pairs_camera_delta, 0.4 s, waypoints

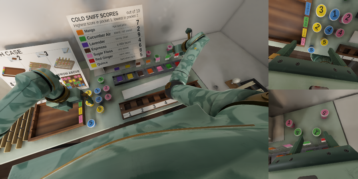R 293 -287 669, -21 -19 96, 95 -27 15, 69. L -274 78 446, 0 46 89, 95 -27 14, 110. Base. Camera 573, 0 -46 -89

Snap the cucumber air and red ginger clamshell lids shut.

R: position x=+20 y=+54 z=-6 rotation rx=-0.2 ry=+0.1 rz=+0.0 grip=-1 | L: position x=+0 y=+0 z=-1 rotation rx=-0.2 ry=-0.2 rz=+0.0 | base forward=+0 left=+0 turn_left=+0.0
